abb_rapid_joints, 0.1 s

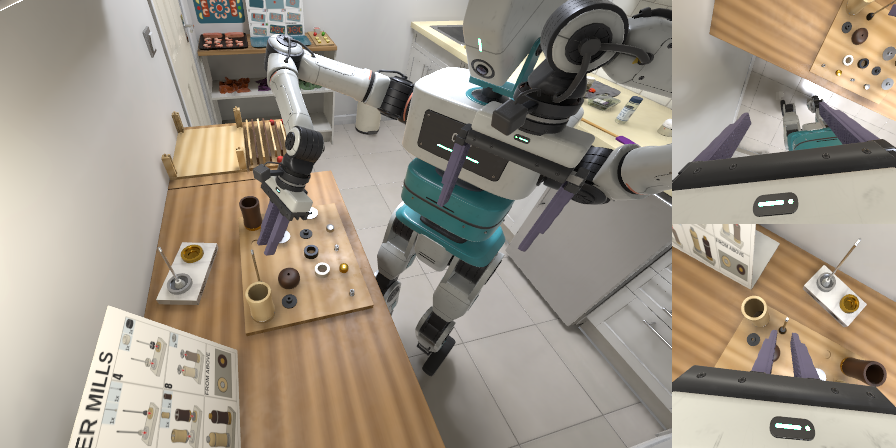R joints 116 46 -117 113 -103 70 80, 528 -227 160, 43 -9 -90, -19 -98 0, 26. L joints 145 34 -106 102 137 -98 65, 346 140 382, 0 0 -100, 0 -100 0, 128. Torso joints 393. Base. Camera 774 202 719, -53 -46 -71, -69 73 4
T_ROB_R: MoveAbsJ [115.9,46.1,-116.9,113.2,-102.9,70.1,79.9], vmax, fine, tool0;
T_ROB_R: g_MoveTo 25.7;
T_ROB_L: MoveAbsJ [145.0,34.4,-105.7,102.1,136.8,-98.2,64.7], vmax, fine, tool0;
T_ROB_L: g_MoveTo 128.0;
Set_torso [393.4];
Set_base [0.0,0.0,0.0];

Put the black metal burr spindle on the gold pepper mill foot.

T_ROB_R: MoveAbsJ [114.6,45.6,-117.1,111.3,-103.5,69.0,79.1], vmax, fine, tool0;
Set_base [-0.1,0.0,0.0];
